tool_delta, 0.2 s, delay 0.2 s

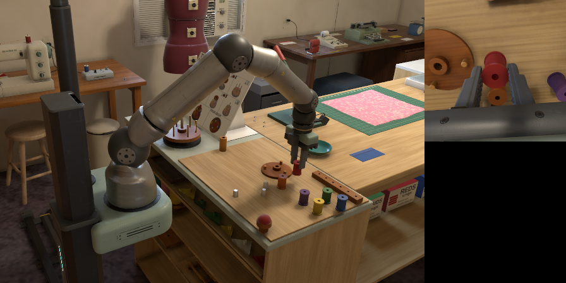R 308 699 1294, 0 100 0, 52 0 -85, 30. Base. Camera 786, 1 44 90, 100 -3 0

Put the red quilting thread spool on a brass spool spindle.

R460414471500500500490 B500500500
